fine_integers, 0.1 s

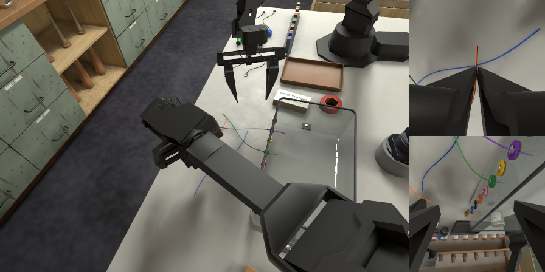R 372 -25 151, -16 65 -75, -98 -21 3, 66. L 462 120 69, -29 -17 -94, 81 48 -34, 1. Camera 360 410 561, 19 -58 -79, -98 -21 -8
37180,-2549,15132,-20078,16404,7941,6600,46205,11970,6926,-14613,-25498,4407,135

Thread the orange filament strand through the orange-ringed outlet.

37156,-2570,15140,-20078,16404,7942,6600,44323,11837,6701,-11169,-26052,6100,46
